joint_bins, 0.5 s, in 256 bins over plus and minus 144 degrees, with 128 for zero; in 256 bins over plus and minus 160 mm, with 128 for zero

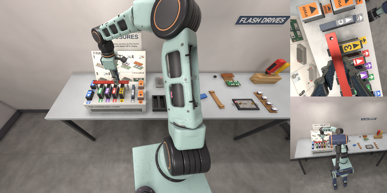R joints 4 38 44 87 -28 67 -36, 515 230 210, 0 -1 -100, -99 15 0, 23. Torso joints 360. Base. Head -9 53. Camera -6 124 688, 60 -9 -79, -15 -99 0

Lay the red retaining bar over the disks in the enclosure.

128 129 128 128 128 127 128 1 128 128 128 128 128 128
